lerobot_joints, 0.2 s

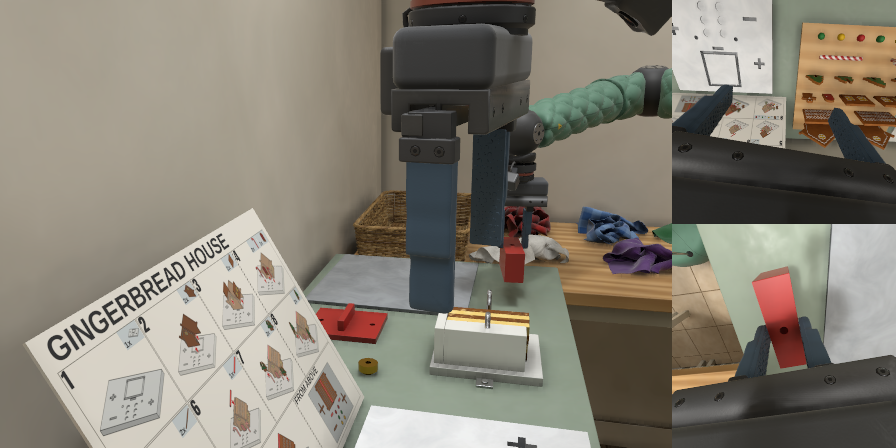R joints 98 54 -101 124 -88 84 -38, 634 -210 113, 0 0 -100, 96 29 0, 34. L joints 29 105 -12 114 109 -100 21, 519 631 347, 0 0 -100, 0 100 0, 110. Torso joints 622. Base. Camera 436 969 453, 42 -87 -25, -90 -43 -2
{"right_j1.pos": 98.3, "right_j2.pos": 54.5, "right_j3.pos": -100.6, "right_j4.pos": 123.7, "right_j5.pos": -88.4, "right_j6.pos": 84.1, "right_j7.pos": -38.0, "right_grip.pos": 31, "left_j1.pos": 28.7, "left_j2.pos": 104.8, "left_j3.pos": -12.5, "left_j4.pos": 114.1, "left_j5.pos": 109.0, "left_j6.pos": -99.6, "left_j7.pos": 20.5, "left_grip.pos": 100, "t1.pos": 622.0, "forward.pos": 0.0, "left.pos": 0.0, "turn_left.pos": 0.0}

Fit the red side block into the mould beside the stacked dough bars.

{"right_j1.pos": 98.3, "right_j2.pos": 51.6, "right_j3.pos": -99.6, "right_j4.pos": 123.6, "right_j5.pos": -87.7, "right_j6.pos": 84.6, "right_j7.pos": -44.9, "right_grip.pos": 22, "left_j1.pos": 28.7, "left_j2.pos": 104.8, "left_j3.pos": -12.5, "left_j4.pos": 114.1, "left_j5.pos": 109.0, "left_j6.pos": -99.6, "left_j7.pos": 20.6, "left_grip.pos": 100, "t1.pos": 621.9, "forward.pos": 0.0, "left.pos": 0.0, "turn_left.pos": 0.0}
